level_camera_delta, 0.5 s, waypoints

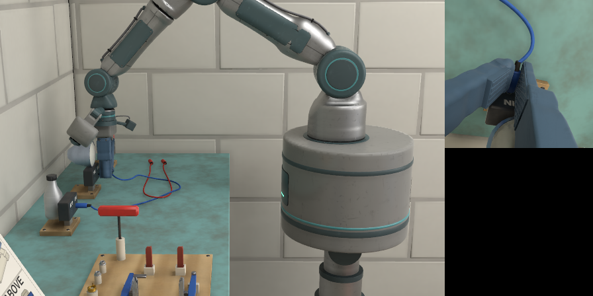R -318 498 1617, 1 100 -9, -2 -9 -100, 7. Base. Camera 552, 0 26 97, 100 0 0

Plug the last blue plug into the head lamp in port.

R490500500500500501493 B500500500
